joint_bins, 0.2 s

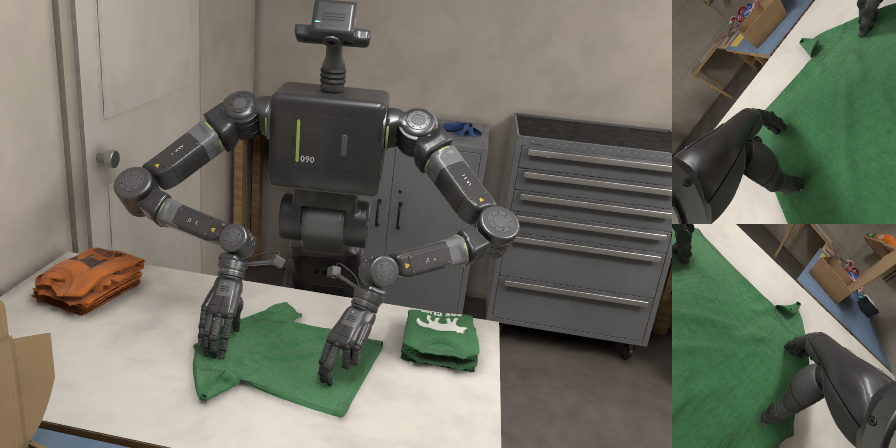R joints 49 43 -83 114 15 -75 83, 422 -142 775, 1 0 -100, 100 -5 1, 96, tips 15 -12 123, 21 106 124, 4 105 125, -13 107 122, -28 104 102. L joints 51 41 -77 101 32 -52 43, 475 116 776, 1 0 -100, -90 44 -1, 80, tips 15 1 124, 24 -94 125, 6 -95 125, -10 -40 66, -21 -39 59. Torso joints 310. Base. Camera 1689 217 1590, -92 -10 -37, -13 99 7

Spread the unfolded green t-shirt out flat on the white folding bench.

129 130 129 126 130 132 126 255 128 128 128 128 128 128 128 128 128 128 128 128 128 128 128 129 124 128 124 129 127 127 212 128 128 128 128 128 128 128 128 128 128 128 128 128 128 128 128 128 128 128
